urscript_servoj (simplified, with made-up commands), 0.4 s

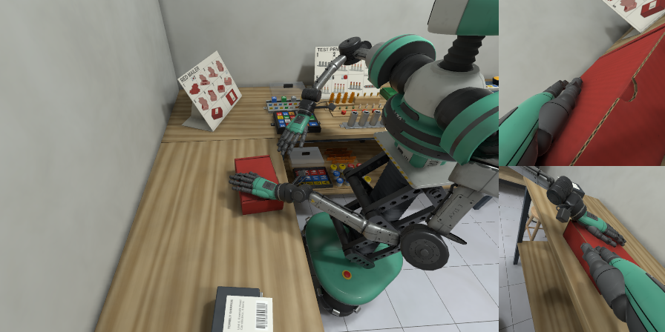R joints 21 83 -43 133 75 -32 2, 352 -167 88, -4 20 -98, 71 70 11, 29, tips 56 104 74, 27 143 97, 4 153 102, -18 145 97, -39 121 88. L joints 29 26 -49 92 8 -27 30, 563 8 13, 41 -24 -88, -75 45 -48, 29, tips 55 -103 74, 27 -141 98, 5 -153 102, -17 -146 97, -40 -123 85. Torso joints 282. Base. Camera 611 577 713, -5 -72 -69, -100 7 -1
right: servoj([0.3663, 1.4540, -0.7442, 2.3172, 1.3121, -0.5523, 0.0359])
right: rq_move(177)
right: set_thumb([0.056, 0.104, 0.074])
right: set_index([0.027, 0.143, 0.097])
right: set_middle([0.004, 0.153, 0.102])
right: set_ring([-0.018, 0.145, 0.097])
right: set_little([-0.039, 0.121, 0.088])
left: servoj([0.5077, 0.4542, -0.8574, 1.5970, 0.1342, -0.4693, 0.5182])
left: rq_move(178)
left: set_thumb([0.055, -0.103, 0.074])
left: set_index([0.027, -0.141, 0.098])
left: set_middle([0.005, -0.153, 0.102])
left: set_ring([-0.017, -0.146, 0.097])
left: set_little([-0.040, -0.123, 0.085])
set_torso([0.282])
set_base([0.000, 0.000, 0.0000])

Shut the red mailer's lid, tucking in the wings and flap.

right: servoj([0.3695, 1.4488, -0.7432, 2.3144, 1.3141, -0.5603, 0.0346])
right: rq_move(176)
right: set_thumb([0.057, 0.103, 0.074])
right: set_index([0.026, 0.143, 0.097])
right: set_middle([0.005, 0.153, 0.102])
right: set_little([-0.040, 0.123, 0.085])
left: servoj([0.4854, 0.4400, -0.8433, 1.5829, 0.0930, -0.4438, 0.5249])
left: rq_move(176)
left: set_thumb([0.056, -0.104, 0.075])
left: set_index([0.027, -0.144, 0.097])
left: set_ring([-0.017, -0.147, 0.096])
left: set_little([-0.040, -0.123, 0.084])
set_base([0.000, 0.000, -0.0001])
